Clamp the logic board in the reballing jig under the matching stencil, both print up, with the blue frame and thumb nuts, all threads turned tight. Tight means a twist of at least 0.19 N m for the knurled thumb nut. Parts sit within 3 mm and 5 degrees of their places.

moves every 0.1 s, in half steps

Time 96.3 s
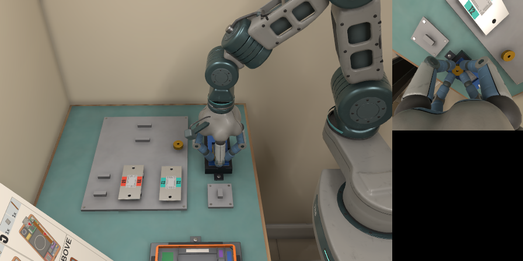C543 R516678422500600500511500599021t500481657i519500657m500520657r480500657e567563417

R500500500500606500500
R500500500500570500500
Rm501489495
hold
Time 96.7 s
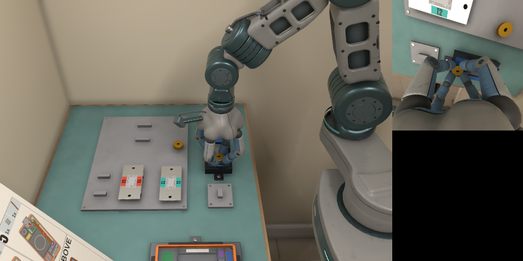C543 R516678422500600499550500587021t500481657i519500657m500520657r480500657e566562417

hold
R500500500500528500500t500509495i484500492m501485492r515500493
R500500500500556500500t500510495i483500491m501484492r516500492
R500500500502570499500m501484492
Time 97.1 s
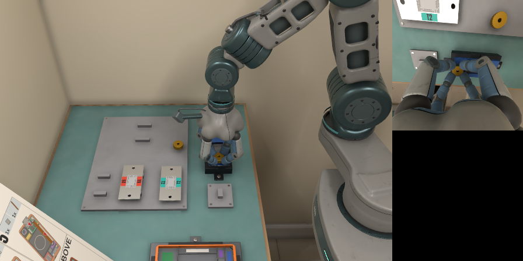C543 R516678422500600500569500572020t500481656i519500657m500520657r480500657e566562417

R500498500502566499500m501484492
R500498500500544500500
hold
Rm501483492
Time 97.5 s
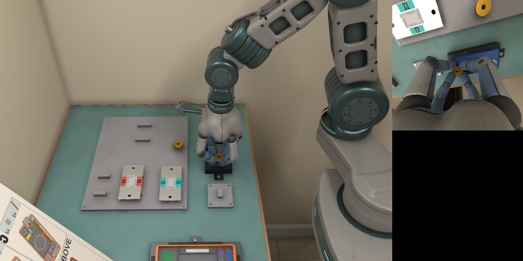C543 R516678422500600500585500553020t500481656i519500657m500520657r480500657e566562417

Rm501484492
Rm501483491
Rm501483491
Rm501483491
Rm501483491
Rm501483492
Rm501483492
Rm501483491
Rm501483491
hold
Rt500505498i491500496m501491496r508500496
Rt500501500i501500500m500500501r499500500
Rt500498500i502500500m500502500r498500500
R500498500t500496500i504500500m500504500r496500500
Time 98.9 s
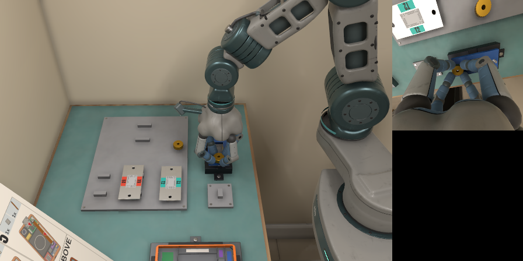C543 R516678422500600500585500553024t500479657i521500657m500522658r478500657e566562417

Rt500494500i506500500m500506499r494500500
Rt500494500i506500500
hold
hold
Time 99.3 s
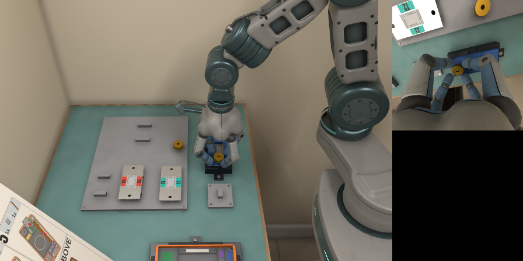C543 R516678422500600500585500552036t500473657i527500657m500527657r472500657e566562417

hold
hold
R500490500500496500500
R500474500500488500500
R495462503500470500500
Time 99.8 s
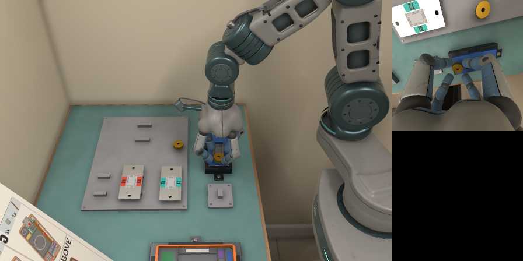C543 R516675422500600500582500558037t500472657i528500657m500528657r472500657e568561416

R487458509500442500500
R478468513500422500500
R473484518500412500500
R470496520500408500500e479512512
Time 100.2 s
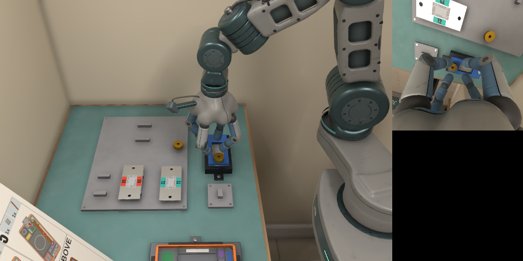C543 R511669425500600500539500592037t500472657i528500657m500528657r472500657e569561417

R468500520500408500500
R470500520500408500500
R468500520500408500500
R468502520500408500500
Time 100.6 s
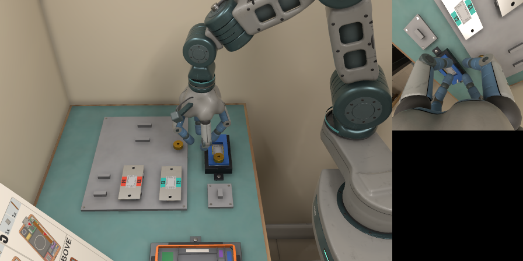C543 R505669430500600500474501597037t500472657i528500657m500528657r472500657e564563419

R468500520500408500500
R468500520500408500500
R468500520500408500500
R468500520501408502500
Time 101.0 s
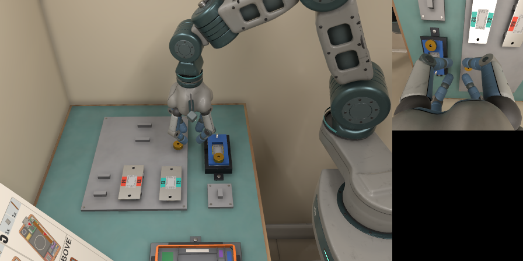C543 R498669434501600499420501560037t500472657i528500657m500528657r472500657e558566421

R468500520501408502500
R470502520500410500500e479520512
R470506520500410500500
R473514518500422500500
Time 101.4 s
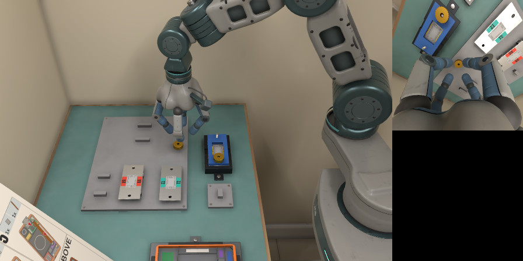C543 R492670438501600500400501500037t500472657i528500657m500528657r472500657e553569423

R481526512501446502500
R489526505501470502500
R499514503500488500500
hold
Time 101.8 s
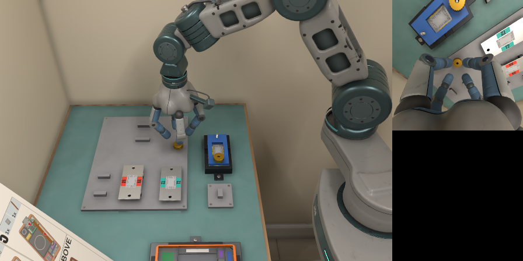C543 R490674440501600500402501480037t500472657i528500657m500528657r472500657e549572425

hold
R500498500
R500502500
R498516501
R501532502
R501540502
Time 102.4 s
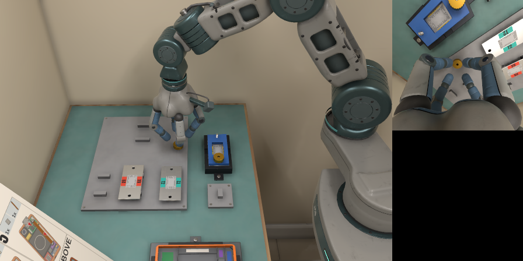C543 R490677440501600500402501481037t500472657i528500657m500528657r472500657e548573425

R500540500
R500532500
R500522500
R500510500
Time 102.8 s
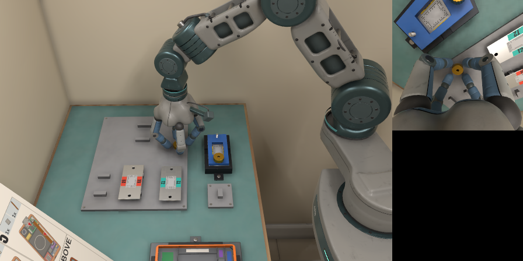C543 R490684440501600500402501481037t500472657i528500657m500528657r472500657e545575426

hold
hold
R500500500
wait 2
R499500498
R499500498500502500500
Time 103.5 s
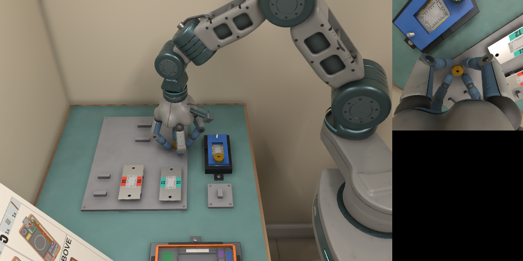C543 R490685440501600500402501481037t500472657i528500657m500528657r472500657e545575426

hold
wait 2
R500502500
hold
R500500500
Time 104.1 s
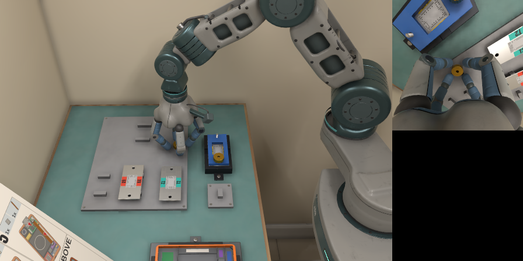C543 R489685440501600500402501482037t500472657i528500657m500528657r472500657e545576426

hold
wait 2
R500478500
R500456500
R500448500
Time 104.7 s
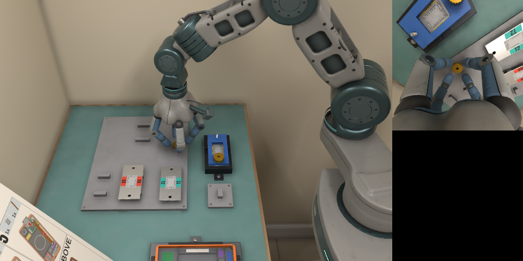C543 R489680440500600500402500482037t500472657i528500657m500528657r472500657e546574425

R500454500
R500472500
hold
hold
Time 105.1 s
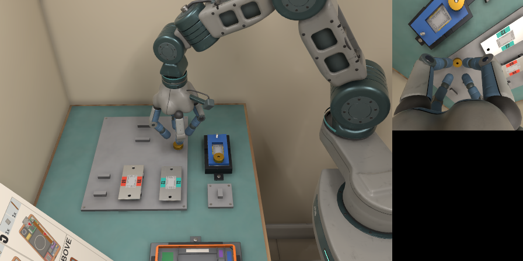C543 R490674440500600500402500482037t500472657i528500657m500528657r472500657e549571425

hold
hold
R500516500
R500532500
